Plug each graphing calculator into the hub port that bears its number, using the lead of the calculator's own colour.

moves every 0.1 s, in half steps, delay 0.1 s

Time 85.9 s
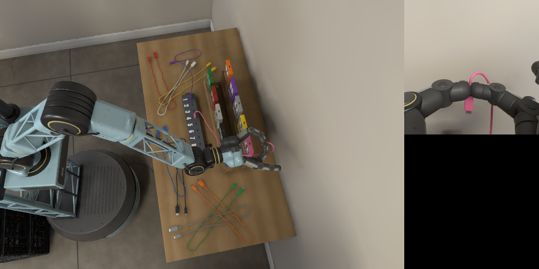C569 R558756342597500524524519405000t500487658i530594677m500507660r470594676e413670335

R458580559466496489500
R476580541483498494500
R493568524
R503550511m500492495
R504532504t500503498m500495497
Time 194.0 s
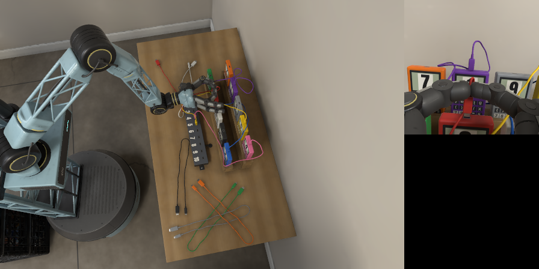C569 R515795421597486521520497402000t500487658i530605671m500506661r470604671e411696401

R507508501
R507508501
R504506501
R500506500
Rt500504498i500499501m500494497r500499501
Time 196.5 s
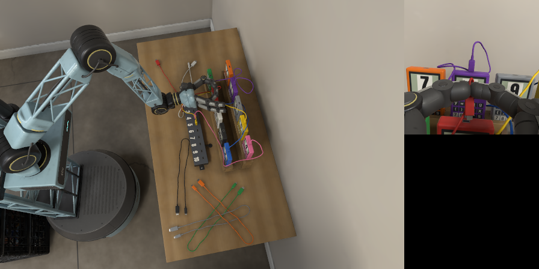C569 R516794422597486521521497402000t500487658i530604672m500506661r470604672e411695401

R504502501
R507504504
R508504506
R507502507
hold
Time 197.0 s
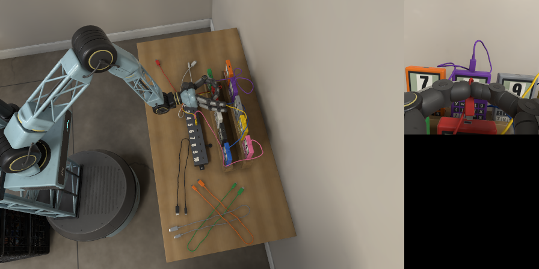C569 R518795423597486521521497402000t500487658i530604672m500506661r470604672e411696401

hold
hold
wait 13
R497500500500498500500
R493502499
R497504497
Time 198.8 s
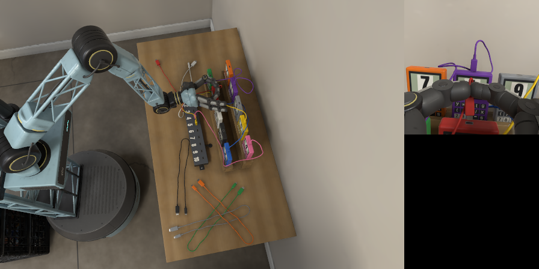C569 R518795423597486522522497402000t500487658i530604672m500506661r470604672e412697401

R504506501
R507506501
R507506501e500508506
R503506500e500508506
R500506500t500504498i500499500m500494497r500499500e501506504
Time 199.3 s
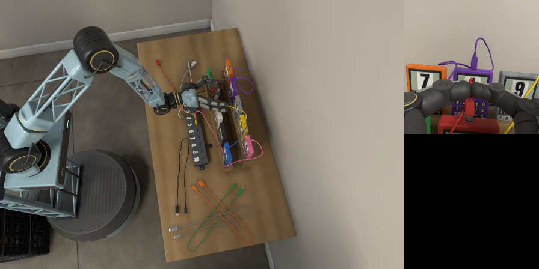C569 R518797423596486522522497403000t500487658i530604672m500506661r470604672e412698402

R500506500
Ri500501500r500499500
Ri500502499r500502499
Ri500503498r500503498
Ri500503498r500504498
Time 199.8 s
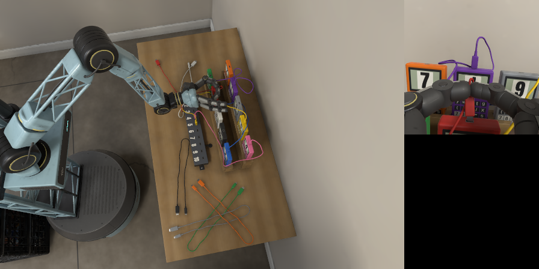C569 R519797423597486522522495403000t500487658i530605671m500506661r470604671e412698402

Ri500503498
R499504496r500503498
R496502496
R494502494
R492502494
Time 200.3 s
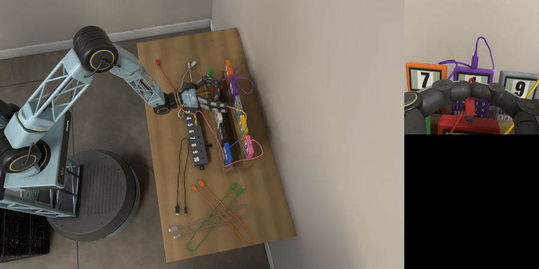C569 R518797423597486522522496403000t500487658i530608669m500506661r470606670e412698402

R490500493
R487500493503500500500
R486500492
R486500492
R489502492
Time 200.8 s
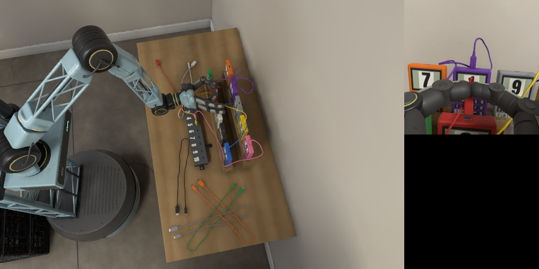C569 R516796422596486522522497402000t500487659i530608669m500506661r470608669e411697402

Rt500505497i500499501m500493495r500498501
Ri500496502m500492495r500496503
Rt500506496i500494504m500491494r500495503
Ri500493504r500494503
Rt500507496i500493504m500490494r500493504
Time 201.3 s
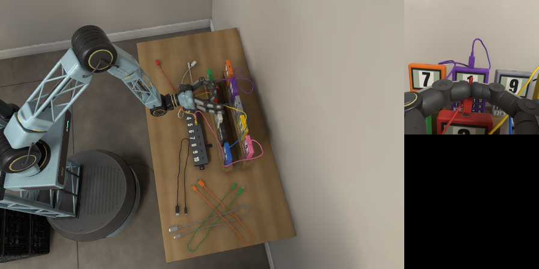C569 R514796421596486522522497402000t500487659i530605671m500506661r470605671e411697401

hold
Ri500495502r500495503
hold
hold
Ri500499501r500498501
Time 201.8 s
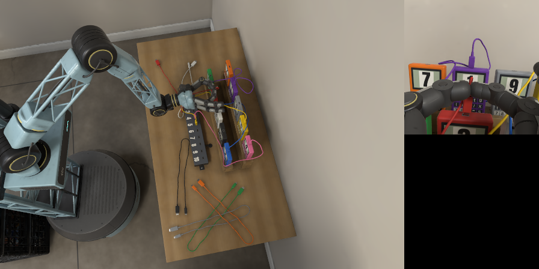C569 R514796421596486522522497402000t500487659i530595676m500506661r470597676e411697402

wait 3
R497504500497500500500t500508496m500488493
R496506501494500500500t500509495m500486491
R496514501493500499500t500510494m500485490
R494524500
R497528500497500500500
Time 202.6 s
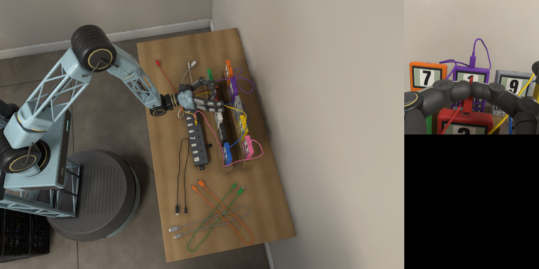C569 R514797421596486523522494403000t500488659i530595676m500506661r470595676e411697402

R497526500
R497532497
R499534499
hold
hold
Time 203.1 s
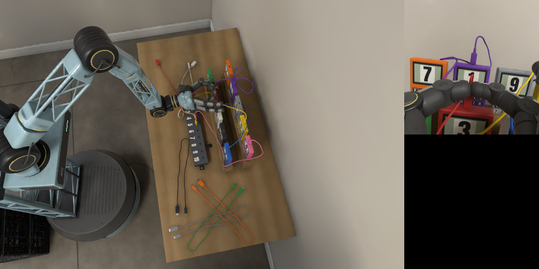C569 R514798421596484523522492403000t500487660i530595676m500507662r470595676e412700403

R497520497
R497510497e496498504
R499508499
hold
hold
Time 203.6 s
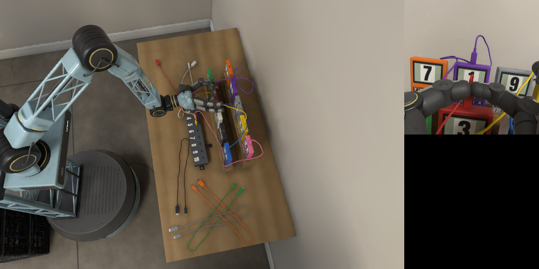C569 R514798421596486523522492403000t500487660i530595676m500507662r470595676e411699404

hold
R499504499t500509494i500502498m500487491r500503499
R499500499t500502496i500514492m500496495r500506497
Rt500495499i500520488m500508498r500518490
R497500497t500492499i500522486m500512499r500517490
R492500497t500492500i500518487m500512501r500517489
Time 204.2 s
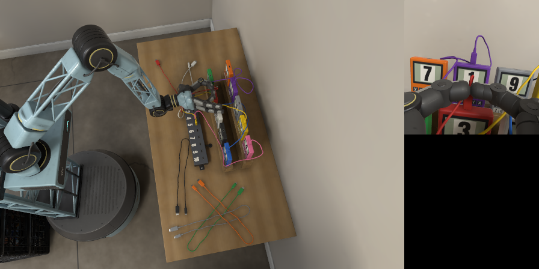C569 R513798421596486523522492403001t500485658i530610668m500510659r470607671e411698403

R484498496m500507501r500513490
R470494493t500498500m500502500r500511491
R456494490
R446490492
R442488499500500503500
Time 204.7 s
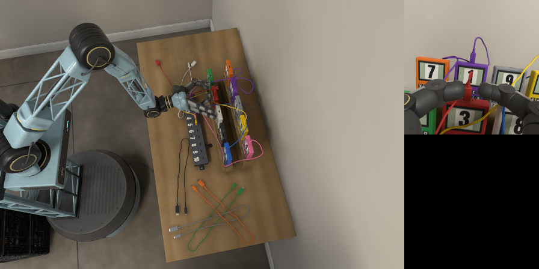C569 R506797419596486523522493403016t500479658i530624657m500519660r470624658e409696403

R436484513496494516500e455444494
R434480527492488528500e435414480
R439480538489484537500e418402477
R453486544484482541500e409402475
R456494552482482544500e418410460
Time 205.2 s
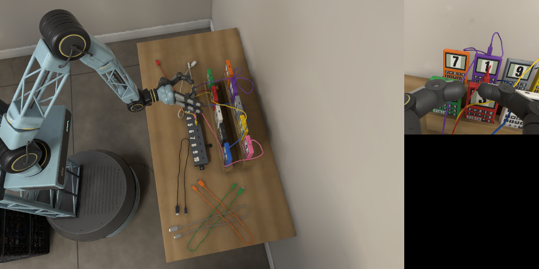C569 R489794426594509532532493406016t500479658i530625657m500518660r470625657e396679401

R452502557480482545500e431418448
R446510559486484548500e443432449
R445518566493488552500
R442524572499494555500
R443528571501500555500
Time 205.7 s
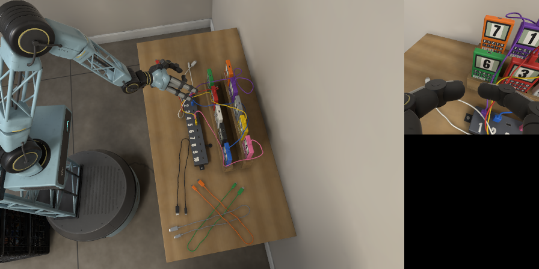C569 R475797443576550541547501412016t500479658i530625657m500518660r470625657e379660390

R443532571503508557500
R445536569503514557500
R448536566501520555500
R452536562500526554500
R458532557497528548500
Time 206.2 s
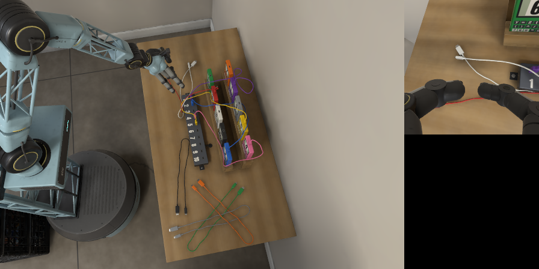C569 R460807462547580536528526407016t500479658i530625657m500518660r470625657e375658390

R465528547496528541500
R470524538496528535500
R473524538494534537500
R470528541492542542500e484552572
R469534542489548545500
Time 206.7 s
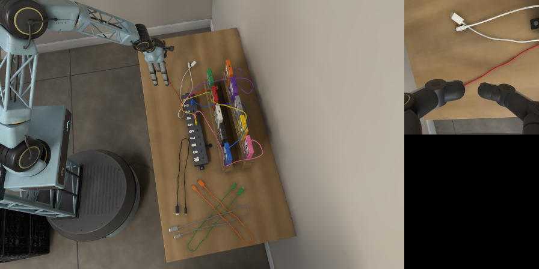C569 R450814475522595524488527404016t500479658i530625657m500518660r470625657e366667410

R475538537486550542500
R476544535483550540500
R476554535480550537500
R482564530483540531500
R486570520490522518500
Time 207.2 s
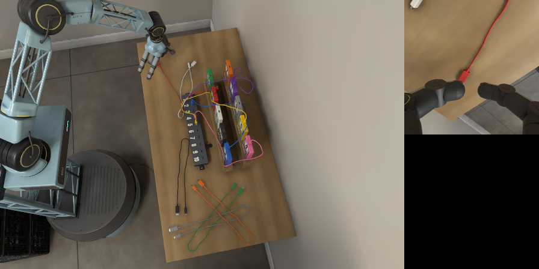C569 R442828486489599505438497422016t500479658i530625657m500518660r470625657e370692432

R489562511497508508500
R493548504
R500530500
R501514499
hold
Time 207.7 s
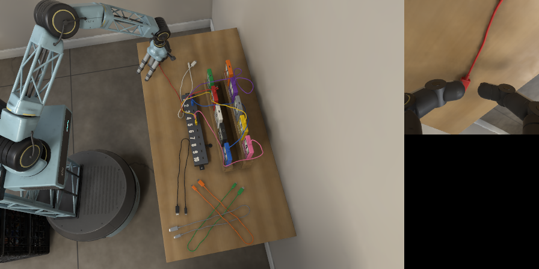C569 R440840488486599504435493424016t500479658i530625657m500518660r470625657e373700436

hold
hold
R499508501500510500500
R497518503500520500500
R496522504499522499500
R499522504499522499500
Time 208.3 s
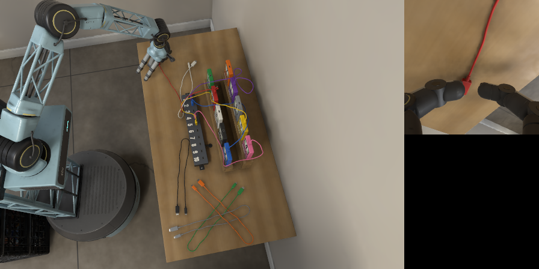C569 R440841488486599505430493429016t500479658i530625657m500518660r470625657e373702436

R499526501500514500500
R500532500
R500528500
R500520500
R500512497
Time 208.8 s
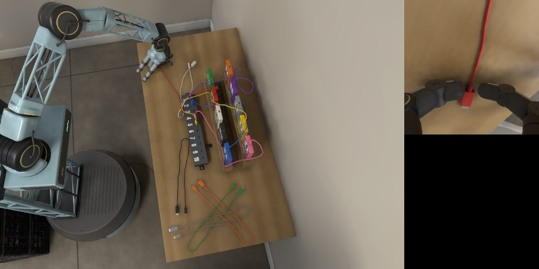C569 R440849489487599506423493437016t500479658i530625657m500518660r470625657e373706439

R499506499
R499504499
hold
R499504499500500500500
hold
Rt500502501m500498500
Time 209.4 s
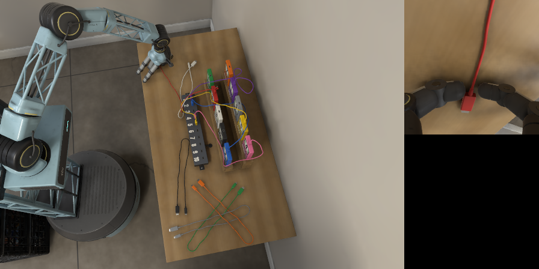C569 R440850489487599506423494437016t500479657i530625657m500518660r470625657e374707439

Rt500505501m500495500
Rm500495500
Rt500504501m500495500
Rt500503501m500495500
Rt500503501m500495500
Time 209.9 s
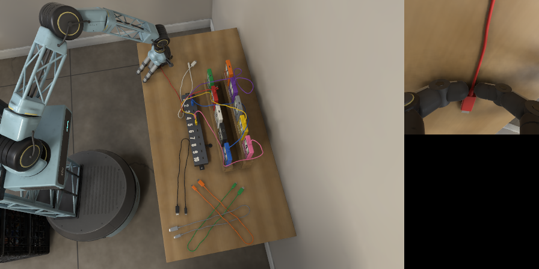C569 R440850489487599506423494437006t500484657i530625657m500513660r470625657e374707439

Rt500503500m500495500
Rt500504500m500495500
Rt500504500m500495500
R499496499499500501500t500501499i500499501m500497498r500499500
R499490499497500503500t500503498i500496504m500493496r500497503
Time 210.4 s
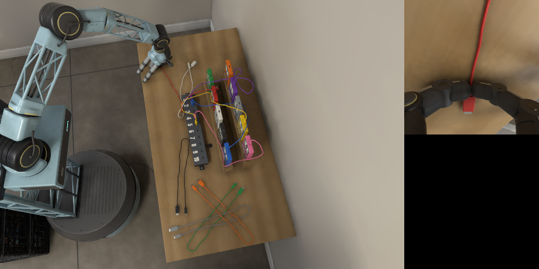C569 R440850489487599506423494437000t500487658i530625657m500508661r470625657e374707439

R500482500496498507500t500505497i500493506m500491495r500493506
R501476501492498511500t500503498i500492507m500494497r500493506
R503474503490498513500i500493506m500495497r500491507
R503476503492498511500
R501484499
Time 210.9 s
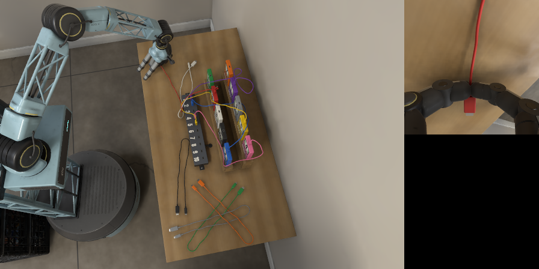C569 R440845489480598500424485436000t500487658i530615665m500507661r470614666e375709439

R500496497497500503500
hold
hold
Ri500502498r500502498
hold
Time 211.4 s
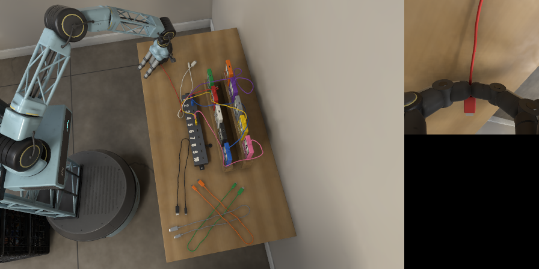C569 R440844489477597498425481436000t500487658i530612667m500507661r470609670e376710439

Ri500502498r500503498
Ri500502498r500503498
Ri500503498r500502498
Ri500503498r500502498
Ri500502498r500502498
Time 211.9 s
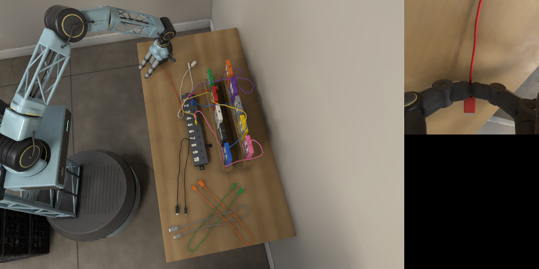C569 R440844489477597498425481436000t500487658i530608670m500507661r470605672e376710439

hold
hold
R503478486
R503456469
R506428449
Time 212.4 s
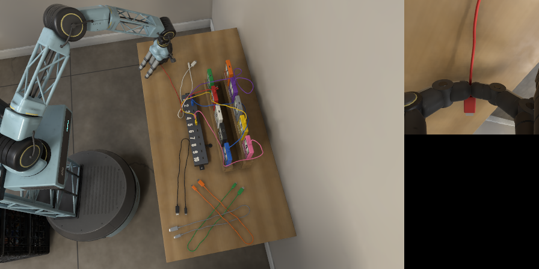C569 R440841487477597498425481437000t500487658i530604673m500507661r470602674e376708438

R511414435
R517408429503496494500
R520412426506494489500e467414453
R521420428510488479500e452414455
R523430432514480472500e448410445
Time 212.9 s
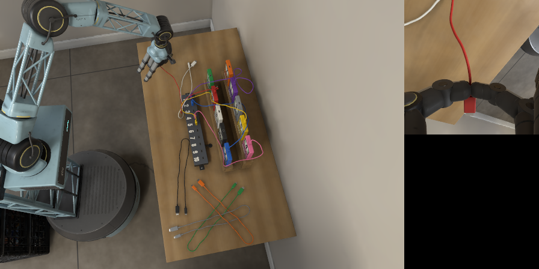C569 R444819469484599501426489434000t500487658i530604673m500507661r470602674e371687427

R524438436517474463500
R528446438517470458500
R530454442514468452500
R530460448511470449500
R525468455507474453500
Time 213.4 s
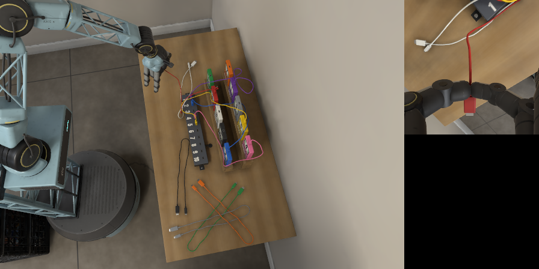C569 R452804453519597517449524418000t500487658i530603673m500507661r470602674e360663408

R524478462504478459500
R524484467503480460500
R523486469501482462500
R520486469500484463500
R520486472500484463500e528488455
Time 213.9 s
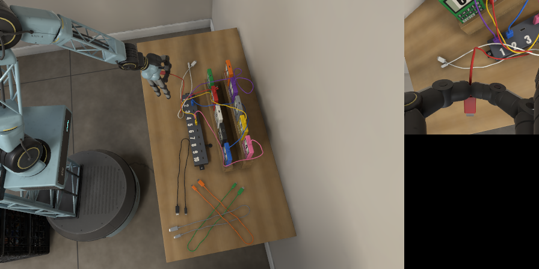C569 R460798442552581527481541411000t500487658i530603673m500507661r470602674e362651387

R523488472497484458500e513498487
R525488469494482449500e496512527
R527492467492482443500e490526558
R527494467489486443500e497540576
R530496465484492442500
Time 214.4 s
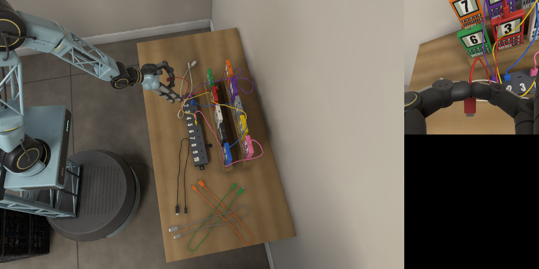C569 R467795434576556532511537408000t500487658i530603673m500507660r470602674e363653390

R531500466480496441500e520570599
R534504466476500439500e544582589
R537510466473506442500e569590572
R541520462475512446500e583600564
R545542460486516460500e579610562
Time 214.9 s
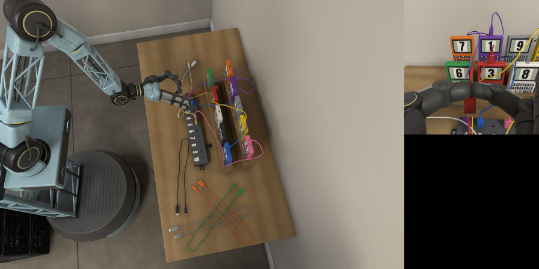C569 R476794425595517525525505403000t500487658i530603673m500507660r470602674e372670410

R549562462496516473500
R545584469500514486500
R535602476500510494500
R521598484501506499500e547602535
R511584492e531584528
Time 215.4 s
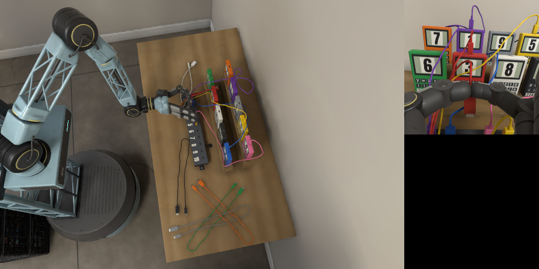C569 R487815416599502514514497401000t500487658i530603673m500507660r470602674e391699424

R506562497
R503544497
R501520499
R500506500
R500500500
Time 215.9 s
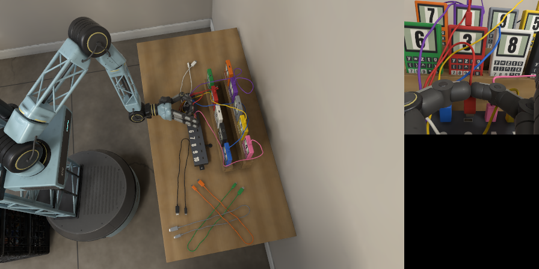C569 R488827416599501513513498401000t500487658i530603673m500507660r470602674e397715428

hold
Ri500503498r500503499
hold
hold
Ri500503499r500503498
Rr500505497
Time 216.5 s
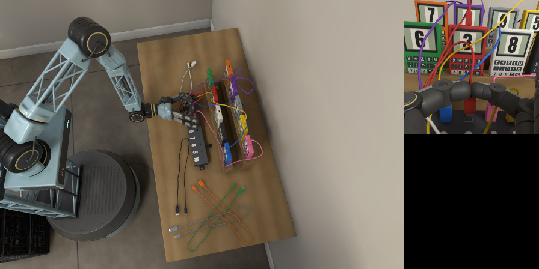C569 R488827416599502513513498401000t500487658i530603674m500507660r470604673e397715428

Rr500506496
Ri500502499
Ri500503498
hold
hold
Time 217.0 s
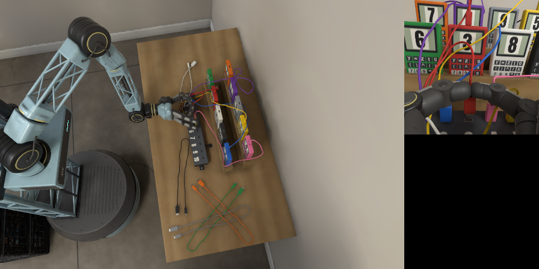C569 R488827416599502513513498401000t500487658i530607671m500507660r470610668e397715428

R497506500500500497500
R493512501501500493500
R497512503500500494500
R503508503
R506506500
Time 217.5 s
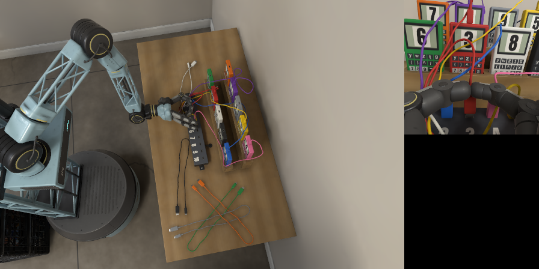C569 R487829416599499513513497401000t500487658i530608670m500507660r470611668e398719429

R504506499
R503506500
R500506500
hold
hold
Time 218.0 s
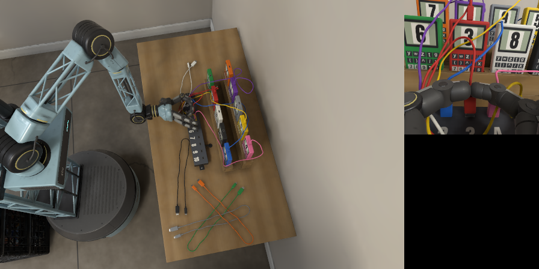C569 R488831416599498513513497401000t500487658i530608670m500507660r470611668e399720430

hold
R500502497i500506496r500507495
R500504494
R499512493
R497520494i500503498r500503498
R499524496i500503498r500503498
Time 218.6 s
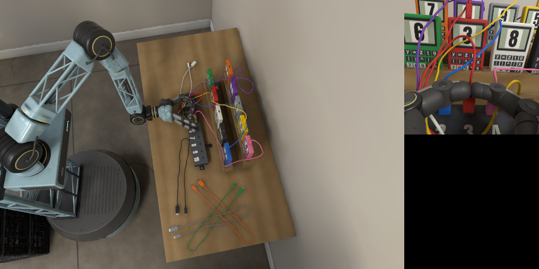C569 R488832415599498513513497401000t500487658i530613667m500507660r470617664e399721430

R499524499i500503498r500503498e500524508
R500522500
R499526499t500502499i500503498r500503497
R499528499
R499526499i500503498
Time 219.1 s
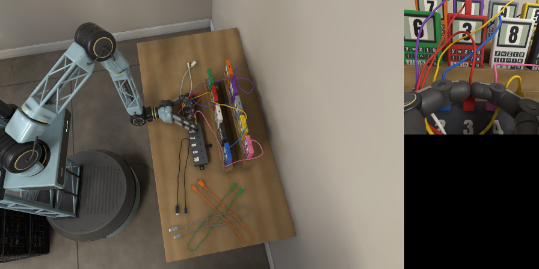C569 R488833415599498513513498401000t500486658i530616664m500507661r470619662e400724430

R500514500i500503497r500503497
R500504500i500503497r500503497
R500502500r500503497
hold
Ri500503497r500503497
Rr500503497
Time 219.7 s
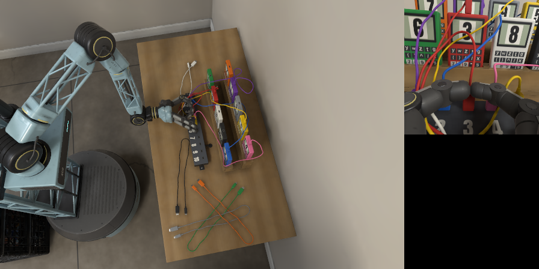C569 R488833415599499513513498401000t500486659i530616664m500507661r470615665e399723430

Rt500501499i500505496m500503499r500505496
R501498499t500498499m500508499
R500496497t500493499m500513499
R499496499t500491499i500505496m500510500r500505496
R497496500t500494500i500505496m500505501r500505496
R493496499t500498500i500505496m500502501r500505496
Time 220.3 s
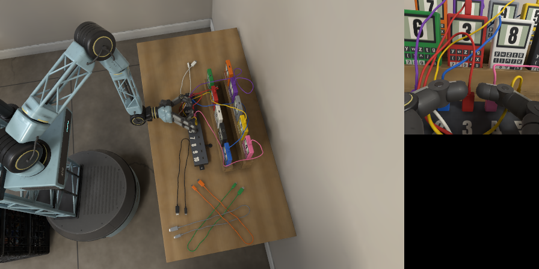C569 R488833415599499513513497401013t500481657i530619662m500518659r470618663e399723430

R484498496r500505495
R469496494
R456492493i500502498r500504496e483494511
R451478490i500501499m500499500r500503497e476482510
R449462486r500503497e473464504
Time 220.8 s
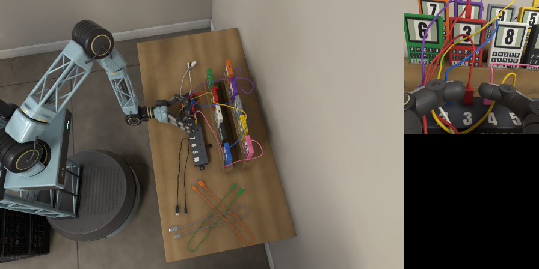C569 R481831414599499513513497401017t500479657i530624658m500519660r470620661e397721431

R455442480e475444494
R460430477r500503497e473434487
R467440473r500503497
R476458465501500501500r500506494
R501466442504502513500r500507494e504442462
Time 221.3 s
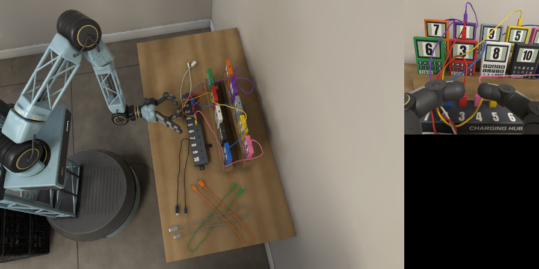C569 R469817409599499513513497401016t500479657i530625657m500518660r470618663e390707429

R527466419507504527500e504414439
R544466408508506534500r500505496e508396412
R552472408510508535500r500502498e513390391
R555478408510510535500r500501499e511398384
R552480402510512535500e506406384
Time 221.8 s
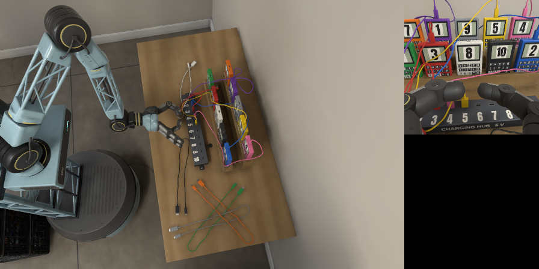C569 R476809388597520510509507401016t500479657i530625657m500518660r470624658e392685411

R551482401508512534500e503418387
R554486398507514533500e500432393
R554488398508516531500e499444400
R551488398508516531500e500454404
R551490395508516528500e503464409
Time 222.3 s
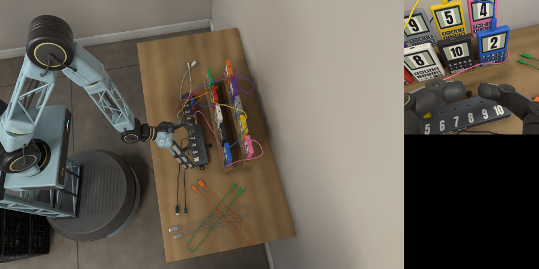C569 R490806361588547502493517402016t500479657i530625657m500518660r470624657e394665382

R551492395507516527500
R548494404507516524500
R542494412507516521500
R537496421507514518500
R535498431506512517500
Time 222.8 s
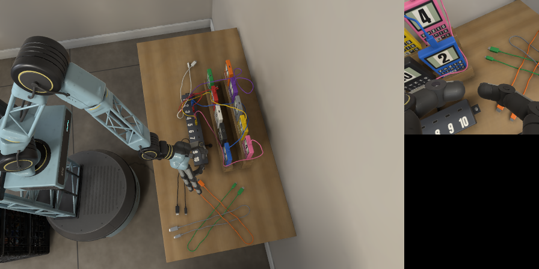C569 R502804333575566494474521406016t500479657i530625657m500518660r470624657e396659358

R531500438506510517500
R530500442506510514500
R530500445506510514500
R528502449506508514500
R527500451504508513500
